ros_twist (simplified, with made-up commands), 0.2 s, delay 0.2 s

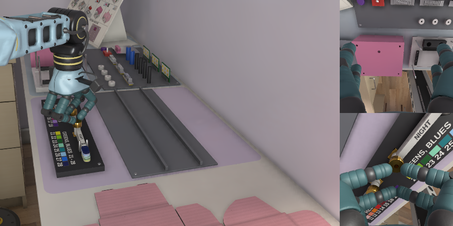R 355 -271 814, 0 0 -100, -80 -59 0, 9, tips 19 -12 108, 19 13 109, -19 6 109, -19 -7 109. L 498 246 1023, 0 0 -100, 0 -100 0, 112, tips 19 66 131, 19 -66 131, -19 -66 131, -19 66 131. Base. Camera 243 -1046 1216, 38 82 -43, 92 -38 8

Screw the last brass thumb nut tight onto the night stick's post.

right_twist: {linear: {x: 0.011, y: 0.004, z: 0.000}, angular: {x: 0.00, y: 0.00, z: -0.66}}
right_gripper: {position: 0.000}
right_thumb: {thumb_x: 0.000, thumb_y: 0.000, thumb_z: 0.000}
right_index: {index_x: 0.000, index_y: -0.006, index_z: -0.005}
right_middle: {middle_x: 0.000, middle_y: -0.007, middle_z: -0.008}
right_ring: {ring_x: 0.000, ring_y: 0.007, ring_z: -0.008}
left_twist: {linear: {x: 0.000, y: 0.000, z: 0.000}, angular: {x: 0.00, y: 0.00, z: 0.00}}
left_gripper: {position: 0.112}
left_thumb: {thumb_x: 0.000, thumb_y: 0.000, thumb_z: 0.000}
left_index: {index_x: 0.000, index_y: 0.000, index_z: 0.000}
left_middle: {middle_x: 0.000, middle_y: 0.000, middle_z: 0.000}
left_ring: {ring_x: 0.000, ring_y: 0.000, ring_z: 0.000}
cmd_vel: {linear: {x: 0.000, y: 0.000}, angular: {z: 0.00}}
